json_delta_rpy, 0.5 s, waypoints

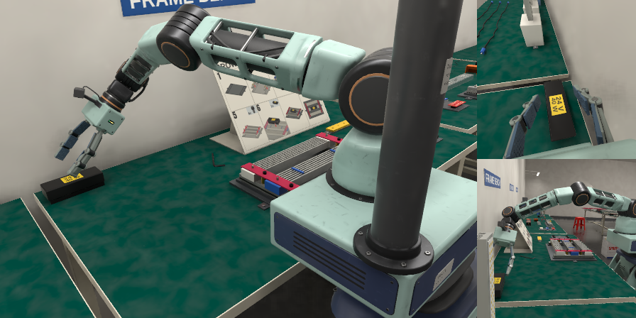R 739 278 891, 14 71 -69, 98 1 20, 80. Base. Camera -252 499 1302, 71 -56 -43, -64 -77 -5

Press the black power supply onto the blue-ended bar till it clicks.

{"arm": {"position": {"x": -1.3, "y": -0.9, "z": -48.6}, "rotation": {"roll": 0.0, "pitch": 0.1, "yaw": 0.0}}}
